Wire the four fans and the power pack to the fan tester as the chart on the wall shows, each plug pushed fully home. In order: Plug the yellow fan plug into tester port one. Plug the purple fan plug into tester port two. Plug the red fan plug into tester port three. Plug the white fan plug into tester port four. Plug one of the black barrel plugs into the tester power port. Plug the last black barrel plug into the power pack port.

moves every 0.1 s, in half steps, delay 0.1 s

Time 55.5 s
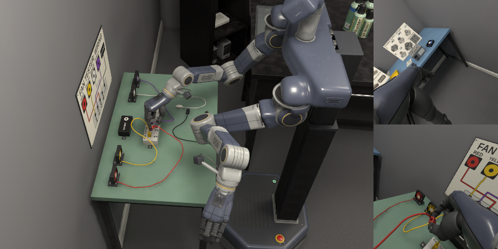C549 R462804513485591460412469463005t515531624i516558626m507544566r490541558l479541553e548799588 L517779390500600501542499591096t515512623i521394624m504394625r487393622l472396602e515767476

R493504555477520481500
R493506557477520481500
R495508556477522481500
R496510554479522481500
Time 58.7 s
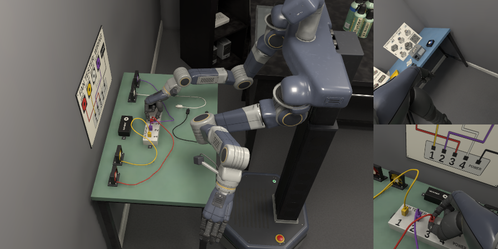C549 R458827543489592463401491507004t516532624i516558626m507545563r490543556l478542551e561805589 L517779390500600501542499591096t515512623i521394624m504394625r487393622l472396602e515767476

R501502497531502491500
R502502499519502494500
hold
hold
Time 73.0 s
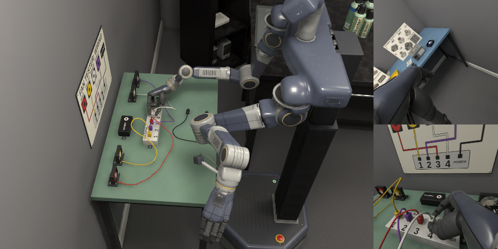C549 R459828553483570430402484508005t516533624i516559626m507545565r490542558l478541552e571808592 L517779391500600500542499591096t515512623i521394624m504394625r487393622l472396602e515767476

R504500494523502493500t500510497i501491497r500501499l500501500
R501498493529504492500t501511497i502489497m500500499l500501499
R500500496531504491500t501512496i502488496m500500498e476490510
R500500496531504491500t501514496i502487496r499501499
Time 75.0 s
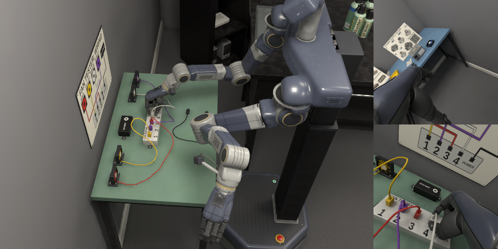C549 R458828552492597475400493507002t516535624i516559626m507545563r490543556l478542551e558803593 L518779390500600501542499591096t515512623i521394624m504394625r487393622l472396602e515767476

R508518503500506500500
R504518500500500500500
R501518502502494499500
R503522503502500499500
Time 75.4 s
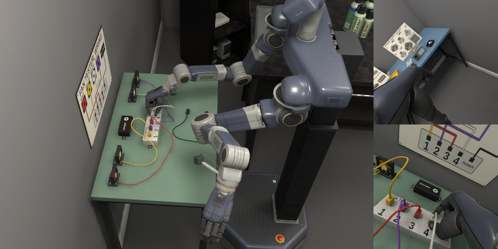C549 R459829552490596475401492507002t517536623i516559626m507545563r490543556l478542551e559804593 L517779390500600501542499591096t515512623i521394624m504394625r487393622l472396602e515767476

R508524503503506501500
R505528502502504499500
R503524501501500497500
R505528502502498499500
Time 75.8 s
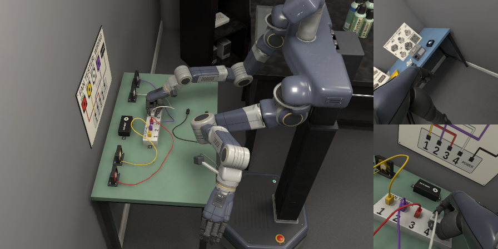C549 R459830552488596475401490508002t517536623i516559626m507545563r490543556l478542551e561805593 L518779390500600501542499591096t515512623i521394624m504394625r487393622l472396602e515767476

R505530502
R506532504502500499500
R506532504t503534483i508460477
hold
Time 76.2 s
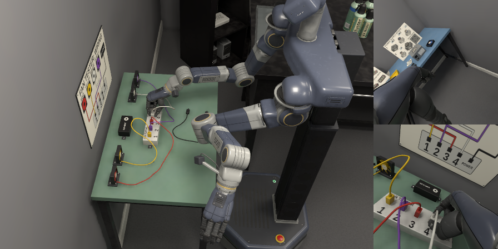C549 R459830552485596475401487507001t518537623i516560626m507545563r490543556l478542551e562805592 L518779390500600501542499591096t515512623i521394624m504394625r487393622l472396602e515767476

hold
R503520503t501528487i506466482
R503508501t500523490i505470486
R502504499t500520492i504473488
R502500499t500515495i503480493
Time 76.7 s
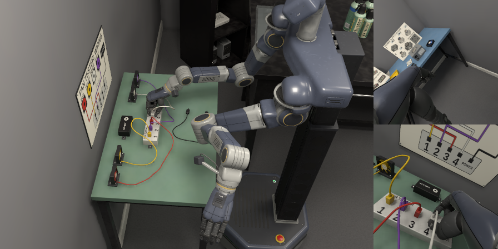C549 R459830552487596475401488507002t517536623i516560626m507545563r490543556l478542551e562805592 L517779390500600501542499591096t515512623i521394624m504394625r487393622l472396602e515767476

Rt500506498i500493498
R504500498t500500499i499501500
Rt500499500i499502500
Rt501498500i500503500
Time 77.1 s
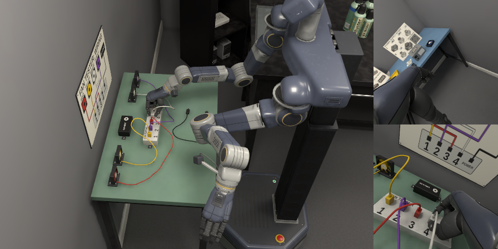C549 R459830552487596476401489507004t517535623i516561627m507545563r490543556l478542551e561805592 L517779391500600500542499591096t515512623i521394624m504394625r487393622l472396602e515767476

R503500501t501496500i500503499
Rt499491501i499508499m500499505r500499502l500499501
Rt498493501i499506499m500499504r500498506l501498505
Rt498495501i499503500m500498508r500499504l500499504
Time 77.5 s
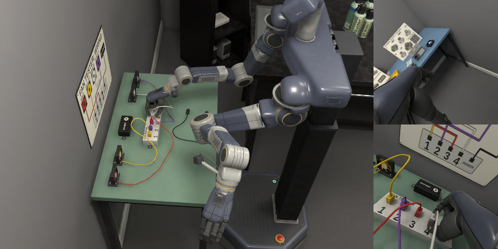C549 R459830552488596476401489507010t517530623i516566626m507544564r490542556l478541551e562805592 L517779391500600501542499591096t515512623i521394624m504394625r487393622l472396602e515767476

Rm500500506r500499503l500499503
R503496503t499499500i500499500m500500506r500500502l500500502
R510480513m500500502
R517462525502500499500m499500502r500500502l501500502
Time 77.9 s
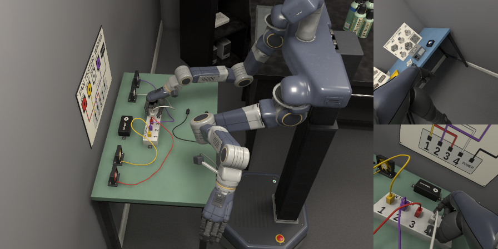C549 R459830552487596476401489507016t516525624i515569626m507543572r490541562l478540556e562805592 L517779390500600501542499591096t515512623i521394624m504394625r487393622l472396602e515767476

R527436534513502495500r500500502
R534416536525504492500r500500502l500500502e467480520
R543410530531506491500r500500502l500500502e456476520
R557418522533506491500
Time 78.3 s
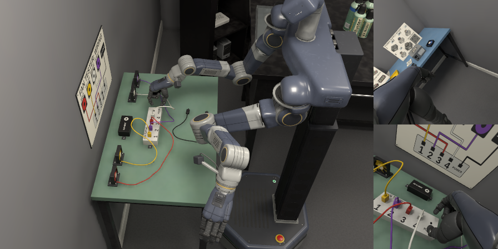C549 R464816559490598485401491508016t515525624i515569626m506543574r490541564l478540558e560804595 L517779391500600500542499591096t515512623i521394624m504394625r487393622l472396602e515767476

R578446506534506488500r500499501
R595480495534506488500
R598518490534506488500
R589548491532506489500
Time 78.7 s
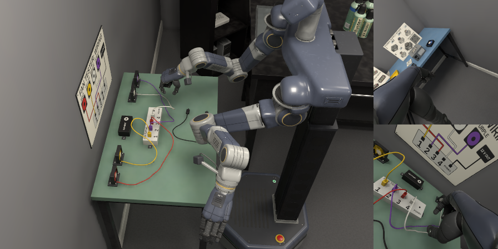C549 R480805562497599510401495511016t515525624i515569626m506543574r490540566l478539559e556802595 L517779391500600501542499591096t515512623i521394624m504394625r487393622l472396602e515767476

R567562494528506490500
R546564496525504492500e536514492
R528552499519502494500
R516536502513502495500
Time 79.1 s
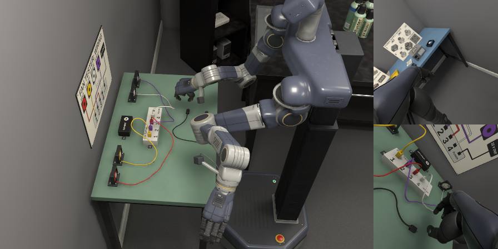C549 R496817561504595532401499515016t515525624i515569626m506543574r490540566l478539559e565807592 L517779390500600501542499591096t515512623i521394624m504394625r487393622l472396602e515767476

R509518501
R504506500
hold
hold
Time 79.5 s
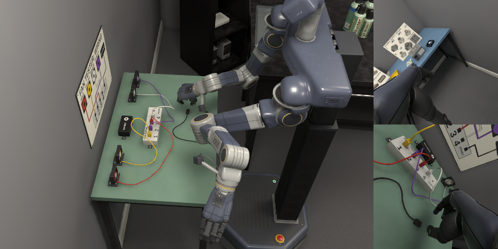C549 R498822562506593537401500516016t515525624i515569626m506543574r490540566l478539559e567807592 L517779390500600501542499591096t515512623i521394624m504394625r487393622l472396602e515767476

R502512504511500500500
R502528506521500498500
R505538507528500495500
R505544507533500495500
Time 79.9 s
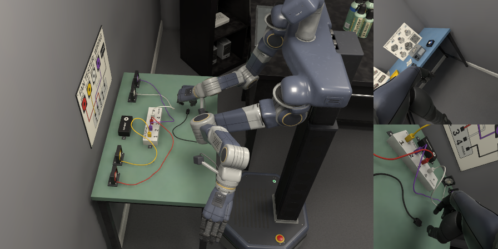C549 R498825563507589544401500516016t515525624i515569626m506543574r490540566l478539559e567807591 L517779391500600501542499591096t515512623i521394624m504394625r487393622l472396602e515767476

R502548506533500495500
R502546504531500496500
R502540504523500497500
R503534503514500498500t500504500i500495500
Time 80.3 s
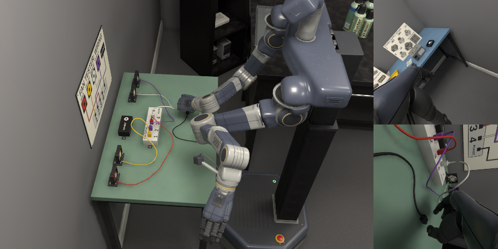C549 R498834564510575565401500516016t515525624i515569626m506543574r490540566l478539559e565807590 L517779390500600501542499591096t515512623i521394624m504394625r487393622l472396602e515767476

R503526501i500494500
R503518501t500504500i500494500
R503508501t500504500i500494500
Rt500504500i500494500
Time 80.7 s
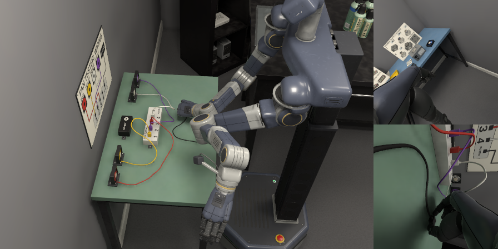C549 R498840565511571570401500516010t515529624i515564626m506543574r490540566l478539559e564807588 L517779390500600501542499591096t515512623i521394624m504394625r487393622l472396602e515767476

Ri501493499
Rt500504500i501491499
Rt500504500i501491499
Rt501502499i501495498
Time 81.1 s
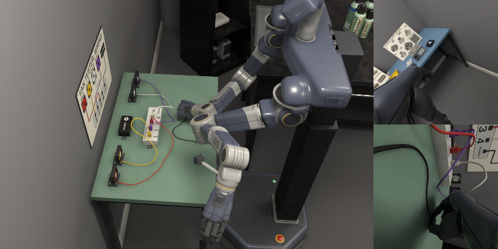C549 R498840565510571570401499516005t515532624i515561626m506543574r490540566l478539559e564807588 L517779390500600501542499591096t515512623i521394624m504394625r487393622l472396602e515767476

Rt501507497i502490496m500500499r500500499l501500499
Rt502512496i503485494m501500497r500500497l501500497
Rt502514495i503484494
R505500502t501514496m500500497r500500497
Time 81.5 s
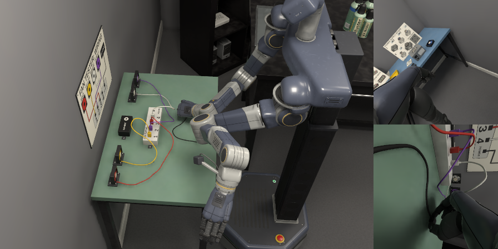C549 R498840565510571570401499516004t515533624i516559626m506543573r490540565l479539558e564807588 L517779390500600501542499591096t515512623i521394624m504394625r487393622l472396602e515767476

R503488503497500499500t501513496m500500497r500500497l501500498
R501472502494500500500m500500497l501500498
R497458503484500502500t501509498i501489497m500500497r500500497l500500498e498498512
R498452505473500503500t501505499i501493498m500500497l500500498e507500517
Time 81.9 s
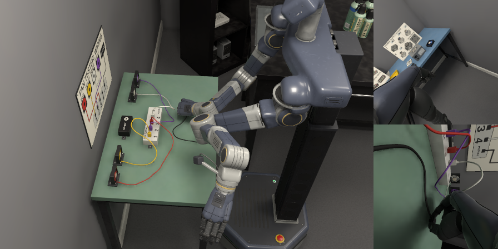C549 R498837565510572568401499516003t515533624i516559626m506544569r490540561l479540555e564807589 L517779390500600501542499591096t515512623i521394624m504394625r487393622l472396602e515767476

R496446506465498504500m500500497r500501498l500501498
R494446507463498505500t501507498
R492446506466498506500t501509497i501491497m500501498r500501499l500501499
R489448505466498506500t501508498i501493498m500501498r500501499l500501499
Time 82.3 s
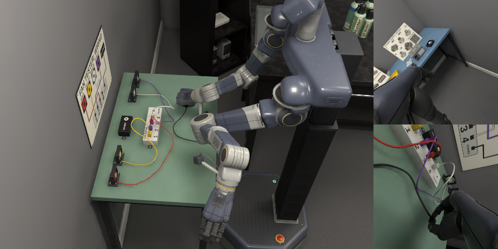C549 R496827565508587549401501515004t515532624i516559626m507544566r490540559l479540553e567807592 L517779390500600501542499591096t515512623i521394624m504394625r487393622l472396602e515767476

R485448506463500505500t501507498m500501499
R483450507463500505500i501493498r499502499
R479452507466498506500m500500501r499501500
R474456506466498506500i500493498
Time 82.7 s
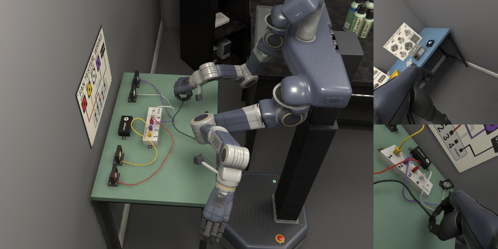C549 R493816565504597523401501514005t515532624i516559626m507545564r490542557l478541552e567807593 L517779390500600501542499591096t515512623i521394624m504394625r487393622l472396602e515767476

R469460504463498505500
R466466506463498505500
R459474506464498506500
R457482505464500506500
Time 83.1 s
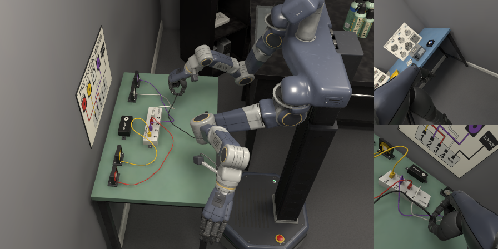C549 R486807565501600496401501512005t515532624i516559626m507545565r490542558l478541552e563805596 L517779391500600501542499591096t515512623i521394624m504394625r487393622l472396602e515767476

R454490504464500506500e493494514
R452498505464498506500
R452504505463498505500t501508498i502491497
R454512504463500505500t501509498i502490497m500500499r500501499
